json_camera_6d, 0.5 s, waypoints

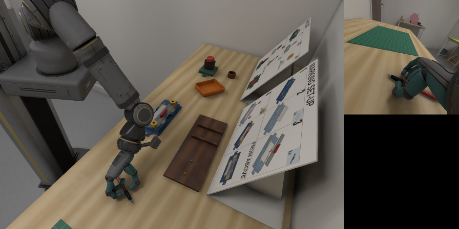R -121 211 555, 25 92 29, -81 37 -46, 11, tips 15 23 90, 15 57 91, 5 36 62. Camera 539, 4 -74 -67
{"arm": {"position": [-0.121, 0.211, 0.555], "rotation": [0.530, 0.118, -0.840, -0.809, 0.366, -0.459], "gripper": 0.011, "thumb": [0.015, 0.023, 0.090], "index": [0.015, 0.057, 0.091], "middle": [0.005, 0.036, 0.062]}}

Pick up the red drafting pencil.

{"arm": {"position": [-0.120, 0.220, 0.561], "rotation": [0.527, 0.110, -0.843, -0.810, 0.367, -0.458], "gripper": 0.007, "thumb": [0.015, 0.027, 0.090], "index": [0.014, 0.052, 0.091], "middle": [0.005, 0.036, 0.062]}}
